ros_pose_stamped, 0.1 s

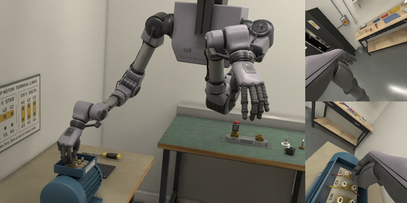R 413 -415 216, 0 1 -100, 100 -3 0, 0, tips 16 42 123, 21 51 124, 5 57 126, -12 42 56, -28 39 51. L 564 263 599, 0 0 -100, -80 -61 0, 96, tips 15 12 123, 26 -105 124, 5 -106 125, -16 -106 122, -40 -102 103. Base. Camera 1638 436 883, -89 -37 -26, -40 91 7
right_pose: {position: {x: 0.4132, y: -0.4155, z: 0.2159}, orientation: {x: -0.719, y: -0.695, z: -0.002, w: 0.003}}
right_gripper: {position: 0.0000}
right_thumb: {thumb_x: 0.0162, thumb_y: 0.0417, thumb_z: 0.1227}
right_index: {index_x: 0.0208, index_y: 0.0506, index_z: 0.1237}
right_middle: {middle_x: 0.0050, middle_y: 0.0575, middle_z: 0.1256}
right_ring: {ring_x: -0.0117, ring_y: 0.0417, ring_z: 0.0560}
right_little: {little_x: -0.0276, little_y: 0.0393, little_z: 0.0513}
left_pose: {position: {x: 0.5644, y: 0.2633, z: 0.5994}, orientation: {x: -0.896, y: 0.444, z: -0.001, w: 0.000}}
left_gripper: {position: 0.0960}
left_thumb: {thumb_x: 0.0150, thumb_y: 0.0120, thumb_z: 0.1231}
left_index: {index_x: 0.0259, index_y: -0.1054, index_z: 0.1244}
left_middle: {middle_x: 0.0050, middle_y: -0.1062, middle_z: 0.1253}
left_ring: {ring_x: -0.0161, ring_y: -0.1063, ring_z: 0.1217}
left_little: {little_x: -0.0397, little_y: -0.1020, little_z: 0.1032}
base: {forward: 0.0000, left: 0.0000, turn_left: 0.000}

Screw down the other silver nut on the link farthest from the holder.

right_pose: {position: {x: 0.4140, y: -0.4167, z: 0.2149}, orientation: {x: -0.850, y: -0.526, z: 0.002, w: 0.001}}
right_thumb: {thumb_x: 0.0165, thumb_y: 0.0556, thumb_z: 0.1166}
right_index: {index_x: 0.0200, index_y: 0.0464, index_z: 0.1221}
right_middle: {middle_x: 0.0050, middle_y: 0.0441, middle_z: 0.1190}
right_ring: {ring_x: -0.0116, ring_y: 0.0424, ring_z: 0.0557}
right_little: {little_x: -0.0273, little_y: 0.0394, little_z: 0.0511}
left_pose: {position: {x: 0.5644, y: 0.2628, z: 0.5990}, orientation: {x: -0.896, y: 0.444, z: -0.001, w: 0.000}}
base: {forward: -0.0001, left: 0.0000, turn_left: 0.000}
